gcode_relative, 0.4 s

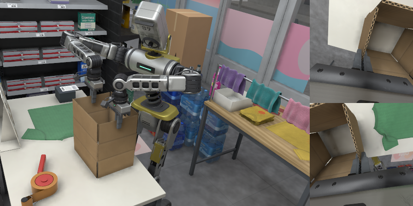R 368 -128 271, 0 -1 -100, -35 -94 2, 3. L 459 116 272, 0 2 -100, -35 -94 -2, 3. Base. Camera 1302 777 956, -77 -45 -46, -55 83 12

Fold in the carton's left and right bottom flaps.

T1 G91 G1 X2.1 Y7.0 Z3.2 A-6.5 B2.3 C-0.2 S0.1
T2 G91 G1 X-2.7 Y-6.2 Z2.7 A6.0 B-2.3 C-0.2 S0.0
